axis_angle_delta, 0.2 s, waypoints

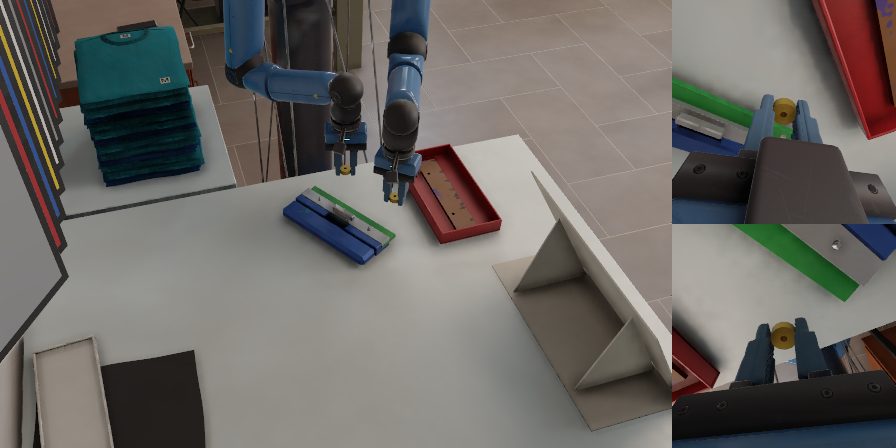R 321 -123 67, 0 0 -100, -50 -87 0, 25. L 463 -76 66, 0 0 -100, 80 59 0, 23. Camera 1445 -810 1186, -61 36 -70, 51 86 0

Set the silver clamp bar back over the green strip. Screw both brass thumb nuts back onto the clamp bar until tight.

right position: 0.0 0.0 0.0; gripper: 1.4
left position: 0.0 0.0 0.1; gripper: 1.4
